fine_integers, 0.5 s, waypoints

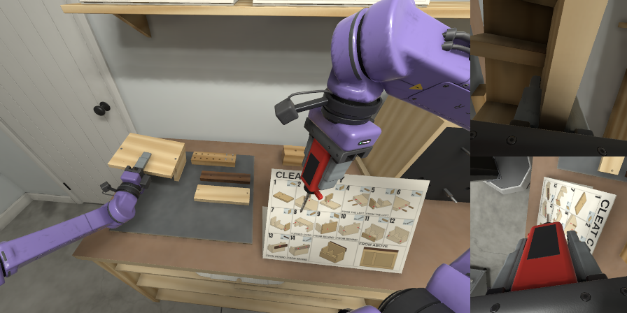R 318 -236 394, 0 -1 -100, 100 0 0, 46. L 699 157 178, 92 -38 12, -17 -10 98, 22. Base. Head -15 43. Camera 131 -22 654, 70 -20 -68, -27 -96 0
31847,-23624,39400,22230,22129,-83,4615,69886,15684,17841,13508,7592,10776,2229,0,0,0,-2700,7502

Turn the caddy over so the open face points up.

31748,-23668,39490,22229,22127,-67,3641,69061,13711,26727,11639,1332,15272,29,-1,0,1,-2697,7502
